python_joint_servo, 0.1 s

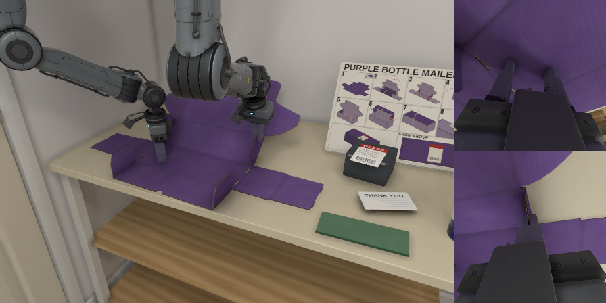R joints -13 1 -9 90 4 -60 6, 394 -194 95, 28 3 -96, -1 -100 -3, 2. L joints -7 9 -32 75 -9 -65 -6, 290 111 15, 0 0 -100, -74 -68 0, 50. Torso joints 761. Base. Camera -510 -564 567, 78 41 -47, 45 -89 -3
right.servo_j([-0.228, 0.022, -0.152, 1.572, 0.063, -1.054, 0.108])
right.gripper.move(0.002)
left.servo_j([-0.114, 0.153, -0.564, 1.308, -0.157, -1.128, -0.107])
left.gripper.move(0.050)
torso.move(0.761)
base.move(0.000, 0.000, 0.000)

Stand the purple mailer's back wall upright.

right.servo_j([-0.344, 0.064, -0.220, 1.640, 0.158, -0.847, 0.103])
right.gripper.move(0.000)
left.servo_j([-0.109, 0.150, -0.571, 1.287, -0.151, -1.114, -0.107])
